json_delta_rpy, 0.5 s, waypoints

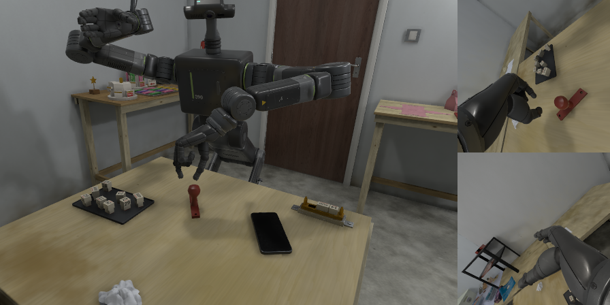R 512 -100 486, 72 68 -13, 69 -72 3, 96, tips 15 -12 123, 21 106 124, 4 106 125, -13 107 122, -28 104 102. L 572 159 117, 28 0 -96, -32 94 -9, 13, tips 15 -27 124, 15 -66 126, 6 -44 75, -10 -41 66, -22 -40 59. Camera 1160 486 439, -87 -32 -36, -36 93 3

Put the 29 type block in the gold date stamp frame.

{"right": {"position": {"x": -0.3, "y": -1.1, "z": 0.1}, "rotation": {"roll": 0.0, "pitch": -0.1, "yaw": 0.1}}, "left": {"position": {"x": 60.1, "y": -155.1, "z": -39.1}, "rotation": {"roll": 5.1, "pitch": -0.6, "yaw": -32.5}, "thumb": {"thumb_x": 0.1, "thumb_y": 0.2, "thumb_z": 0.0}, "index": {"index_x": -0.2, "index_y": 0.3, "index_z": 0.0}, "middle": {"middle_x": -0.1, "middle_y": -0.1, "middle_z": 0.2}, "ring": {"ring_x": 0.0, "ring_y": 0.0, "ring_z": 0.2}, "little": {"little_x": 0.2, "little_y": 0.1, "little_z": -0.6}}}
